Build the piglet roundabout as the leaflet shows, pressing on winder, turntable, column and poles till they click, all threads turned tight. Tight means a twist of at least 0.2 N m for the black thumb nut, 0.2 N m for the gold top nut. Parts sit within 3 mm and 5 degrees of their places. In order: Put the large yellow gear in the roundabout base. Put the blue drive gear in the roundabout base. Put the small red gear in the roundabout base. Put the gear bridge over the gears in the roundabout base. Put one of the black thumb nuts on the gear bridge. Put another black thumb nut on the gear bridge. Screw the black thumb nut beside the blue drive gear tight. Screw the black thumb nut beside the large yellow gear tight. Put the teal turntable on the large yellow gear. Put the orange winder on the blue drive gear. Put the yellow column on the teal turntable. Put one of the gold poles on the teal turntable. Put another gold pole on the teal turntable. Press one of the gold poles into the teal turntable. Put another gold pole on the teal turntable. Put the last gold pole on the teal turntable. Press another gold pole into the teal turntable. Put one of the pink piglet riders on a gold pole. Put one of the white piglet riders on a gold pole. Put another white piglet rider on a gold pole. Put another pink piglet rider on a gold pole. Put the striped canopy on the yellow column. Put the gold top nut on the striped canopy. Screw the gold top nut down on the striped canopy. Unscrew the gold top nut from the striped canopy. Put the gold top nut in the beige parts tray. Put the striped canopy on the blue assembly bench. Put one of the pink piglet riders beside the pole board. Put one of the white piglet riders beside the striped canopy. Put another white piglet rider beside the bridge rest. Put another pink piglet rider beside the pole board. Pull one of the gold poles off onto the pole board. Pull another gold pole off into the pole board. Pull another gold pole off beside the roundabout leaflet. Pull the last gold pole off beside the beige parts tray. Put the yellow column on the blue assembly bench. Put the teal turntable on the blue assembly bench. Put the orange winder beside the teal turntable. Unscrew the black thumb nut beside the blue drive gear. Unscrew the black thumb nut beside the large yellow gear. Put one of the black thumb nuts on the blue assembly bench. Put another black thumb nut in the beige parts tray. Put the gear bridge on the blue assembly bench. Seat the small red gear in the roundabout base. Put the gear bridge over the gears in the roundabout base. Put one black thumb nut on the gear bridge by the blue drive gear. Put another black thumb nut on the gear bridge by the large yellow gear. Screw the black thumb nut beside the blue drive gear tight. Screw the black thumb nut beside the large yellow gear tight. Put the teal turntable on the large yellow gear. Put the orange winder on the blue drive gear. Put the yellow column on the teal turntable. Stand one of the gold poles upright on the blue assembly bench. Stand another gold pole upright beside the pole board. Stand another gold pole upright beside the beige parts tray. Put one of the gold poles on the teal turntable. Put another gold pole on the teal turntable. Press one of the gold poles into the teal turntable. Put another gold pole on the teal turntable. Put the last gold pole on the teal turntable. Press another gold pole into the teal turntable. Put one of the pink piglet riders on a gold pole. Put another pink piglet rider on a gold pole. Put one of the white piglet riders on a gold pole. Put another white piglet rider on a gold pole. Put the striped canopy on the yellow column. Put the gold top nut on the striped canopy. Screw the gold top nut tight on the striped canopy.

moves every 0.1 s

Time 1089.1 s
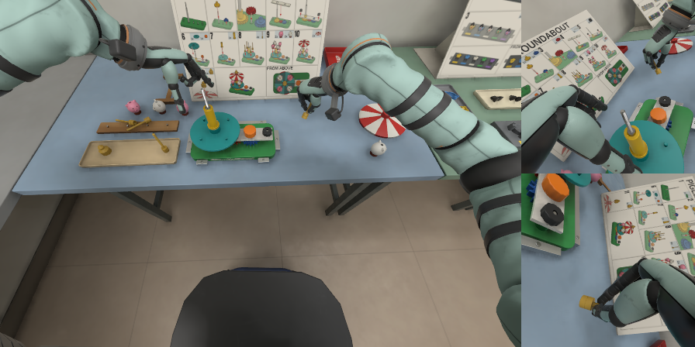C562 R532593349518596520426499568000t513530604i514544605m506537555e599568282 L465569334534592480449500414059t512511603i513414605m505463563e383540274 E501546

R504500501513500488500
R504501501513500488500
R504501501514500488500
R504501501514500487500
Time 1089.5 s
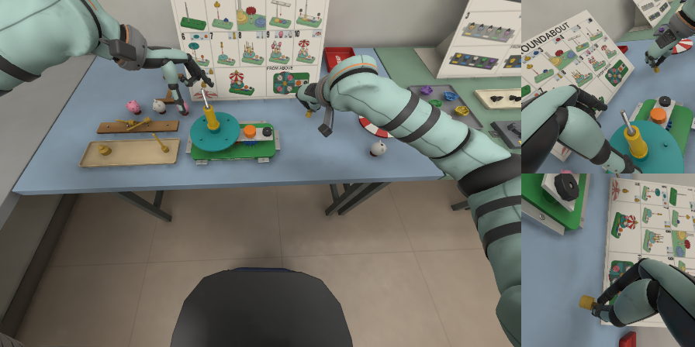C562 R534593351535585539426499568000t513530604i514544605m506537556e599570282 L465569334534592480449500414059t512511603i513414605m505463563e383540274 E501546

R504502501514500487500
R504503501514500488500
R503506501511500490500
R503510500508500493500
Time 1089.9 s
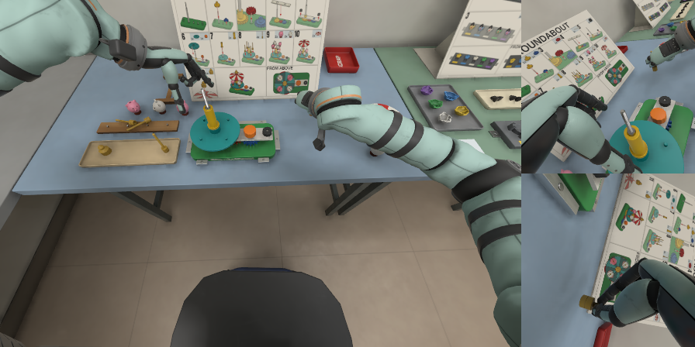C562 R536595352548569554426499567000t513530604i514544605m506537556e598573281 L465569334534592480449500414059t512511603i513414605m505463563e383540275 E501546

R502508499505500496500
hold
R500499499
hold
hold
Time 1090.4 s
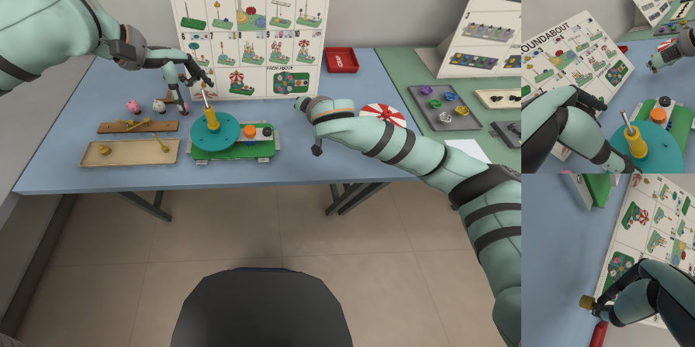C562 R537597353551565557426499567000t513530604i514544605m506537556e597575280 L465569334534592480450500414059t512511603i513414605m505463563e383540275 E501546

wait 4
Ri500496499
hold
hold
hold
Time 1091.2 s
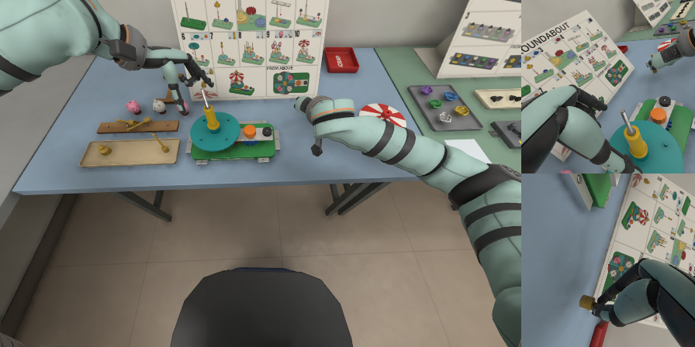C562 R537597353551565557426499567000t513531604i514545606m506537556e597575280 L465569334534592480450500414059t512511603i513414605m505463563e383540275 E501546

hold
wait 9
R500503499502500502500
R499507498504500504500
R499508498
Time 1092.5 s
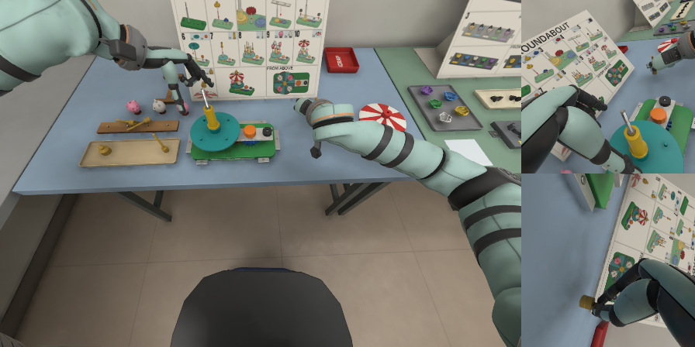C562 R536599353549564559426495567000t513531604i514545606m506537556e598577278 L465569334534592480450500414059t512511603i513414605m505463563e383540275 E501546

R500508498
R501507499
R501504499
hold
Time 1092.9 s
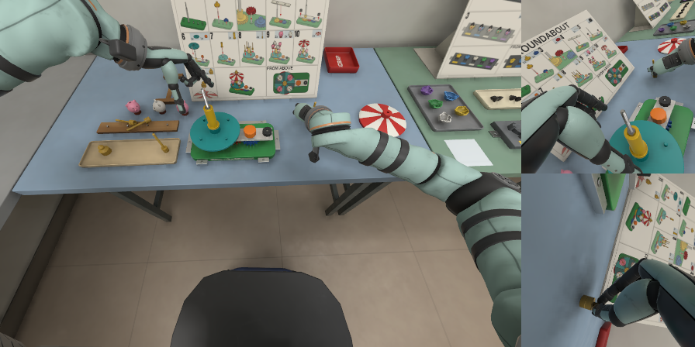C562 R536602352549564559426494567000t513531604i514545606m506537556e598579277 L465569334534592480450500414059t512511603i513414605m505463563e383540275 E501546

R500499499
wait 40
Ri501496499
Rt500502499i500498499
Rt500499500i500501500
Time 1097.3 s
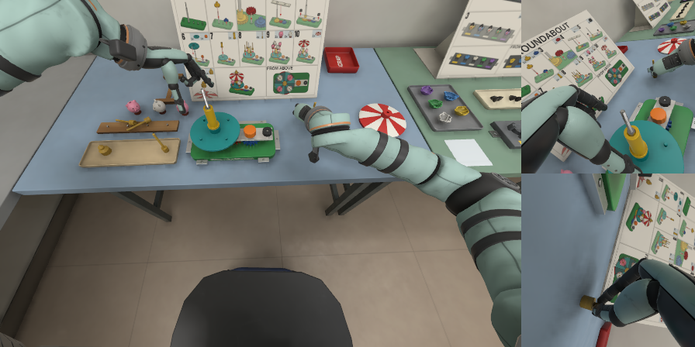C562 R536602352549564559426494567000t513531604i514545606m506537556e598579277 L465569334534592480450500414059t512511603i513414605m505463563e383540275 E501546

hold
Rt500498500i500502500
Rt500498500i499502500
R500498499t500496500i499504500
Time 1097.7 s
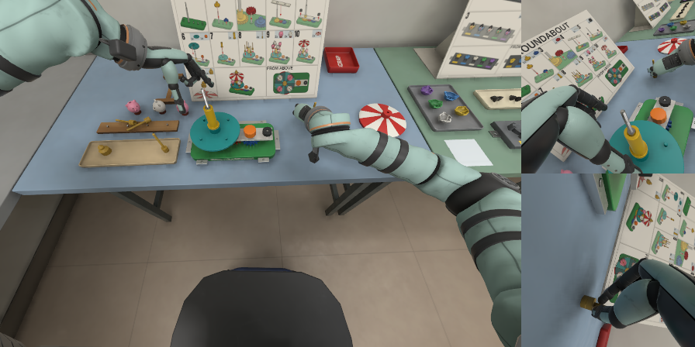C562 R536603352549564559426494567001t513529604i513547606m506537556e598579277 L465569334534592480449500414059t512511603i513414605m505463563e383540275 E501546

Rt500492500i499510500m500500502
Rt500494500m500501503
Rm500499505
Rt500499500
